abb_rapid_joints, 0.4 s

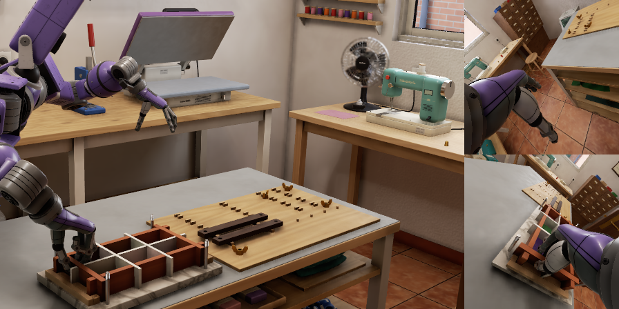R joints 112 101 -89 62 133 -77 -85, 326 -634 60, 3 -2 -100, 78 63 1, 8, tips 15 36 125, 24 58 125, 7 59 125, -10 43 56. L joints 58 70 -8 131 63 -89 41, 455 302 121, 0 0 -100, -100 0 0, 96, tips 15 12 123, 21 -106 124, 4 -106 125, -13 -107 122. Torso joints 363. Base. Camera 531 -1898 654, 8 96 -27, 100 -7 4
T_ROB_R: MoveAbsJ [112.2,101.4,-88.9,62.3,132.6,-76.7,-85.1], vmax, fine, tool0;
T_ROB_R: g_MoveTo 7.6;
T_ROB_R: Set_thumb [15.5,35.7,124.5];
T_ROB_R: Set_index [23.8,58.1,125.3];
T_ROB_R: Set_middle [6.9,58.7,124.7];
T_ROB_R: Set_ring [-9.9,43.2,55.6];
T_ROB_L: MoveAbsJ [57.5,70.3,-8.3,131.0,62.8,-88.9,40.9], vmax, fine, tool0;
T_ROB_L: g_MoveTo 96.0;
T_ROB_L: Set_thumb [15.0,12.0,123.1];
T_ROB_L: Set_index [21.1,-105.6,124.2];
T_ROB_L: Set_middle [4.0,-106.2,125.3];
T_ROB_L: Set_ring [-12.6,-106.9,121.5];
Set_torso [363.5];
Set_base [0.0,0.0,0.0];

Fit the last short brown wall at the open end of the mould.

T_ROB_R: MoveAbsJ [112.1,101.4,-89.2,62.5,132.8,-76.3,-85.2], vmax, fine, tool0;
T_ROB_R: g_MoveTo 13.1;
T_ROB_R: Set_thumb [15.4,32.5,124.7];
T_ROB_R: Set_index [24.1,61.1,125.3];
T_ROB_R: Set_middle [6.8,61.6,124.8];
T_ROB_R: Set_ring [-9.9,43.2,55.7];
Set_base [0.2,0.2,0.0];
